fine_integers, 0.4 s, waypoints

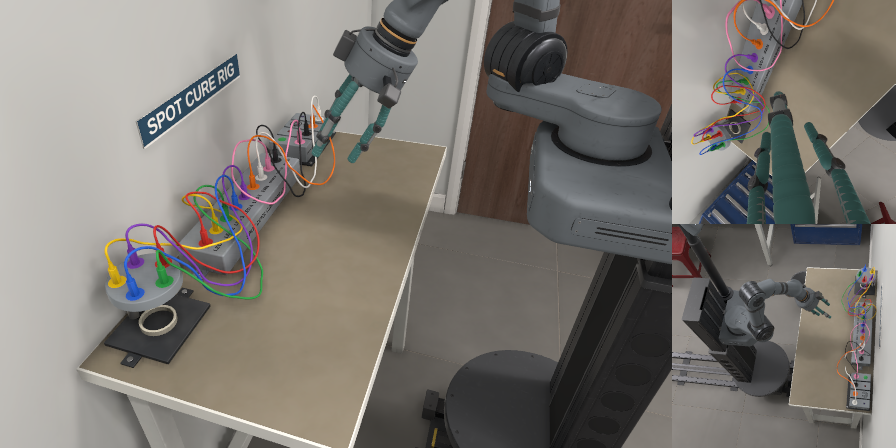R 494 107 219, 46 9 -88, -27 -93 -23, 70. Base. Camera 234 837 632, 26 -75 -61, -95 -32 -1
49364,10740,21904,-28588,4814,-6723,6970,0,0,0

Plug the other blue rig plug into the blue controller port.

48654,10860,21867,-28660,4845,-6578,6973,14,1,-1
